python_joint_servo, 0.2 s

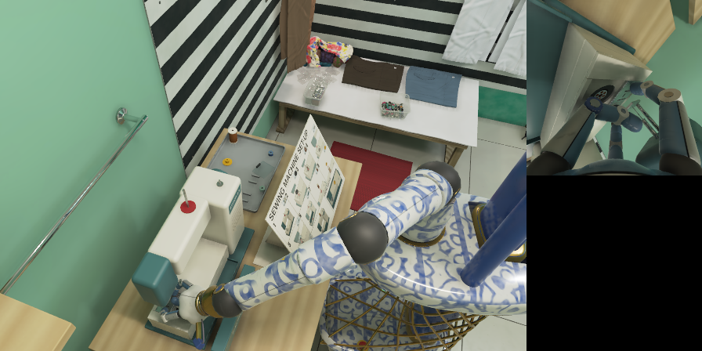R joints -53 66 -31 76 -20 19 75, 678 284 73, 65 -15 -75, 74 -14 66, 47, tips 0 29 102, 22 22 145, -28 21 146. Torso joints 583. Base. Camera 391 650 1102, 9 -63 -77, -99 -13 -1
arm.servo_j([-0.932, 1.148, -0.540, 1.327, -0.355, 0.331, 1.305])
arm.gripper.move(0.047)
arm.move_thumb(0.000, 0.029, 0.102)
arm.move_index(0.022, 0.022, 0.145)
arm.move_middle(-0.028, 0.021, 0.146)
torso.move(0.583)
base.move(0.000, 0.000, 0.000)

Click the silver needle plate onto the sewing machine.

arm.servo_j([-0.907, 1.168, -0.516, 1.303, -0.351, 0.330, 1.291])
arm.gripper.move(0.033)
arm.move_index(0.022, 0.019, 0.145)
arm.move_middle(-0.027, 0.017, 0.146)
torso.move(0.582)
